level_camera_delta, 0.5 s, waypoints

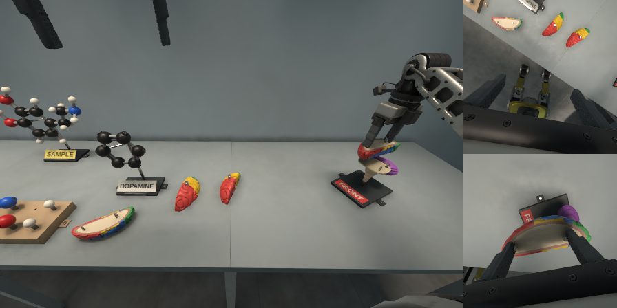R 466 281 448, -1 100 0, 94 1 33, 87. L -145 5 246, 0 100 0, 93 0 36, 110. Base. Camera 486, 0 60 80, 100 0 0

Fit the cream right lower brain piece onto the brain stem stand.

R511510507500490499490 L500500500 B500500500
